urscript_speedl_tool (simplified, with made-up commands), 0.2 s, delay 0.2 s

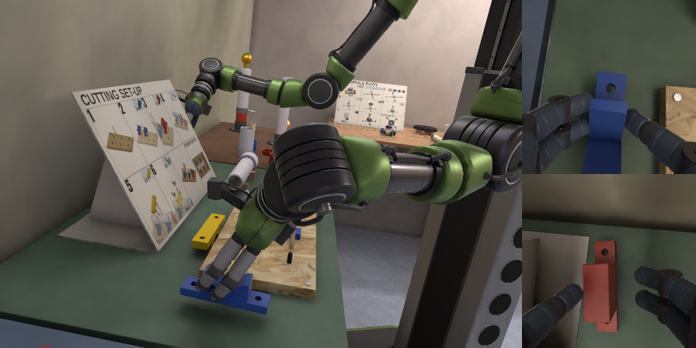R -214 268 1073, -33 92 -20, -8 18 98, 45, tips 0 -32 145, 12 30 146, -12 30 146. L -31 302 449, -48 88 7, 15 1 99, 24, tips 0 19 145, 12 -21 146, -12 -21 147. Base. Camera 1135, 3 31 95, 99 -11 0

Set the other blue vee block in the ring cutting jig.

right: speedl(in_tool([0.000, 0.000, 0.000, 0.00, 0.00, 0.00]), a=5)
right: rq_move(163)
right: set_thumb([0.000, 0.000, 0.000])
right: set_index([0.000, 0.000, 0.000])
right: set_middle([0.000, 0.000, 0.000])
left: speedl(in_tool([-0.028, 0.200, -0.058, 0.01, 0.00, -0.02]), a=5)
left: rq_move(237)
left: set_thumb([0.000, 0.000, 0.000])
left: set_index([0.000, 0.000, 0.000])
left: set_middle([0.000, 0.000, 0.000])
set_base([0.000, 0.000, 0.00])
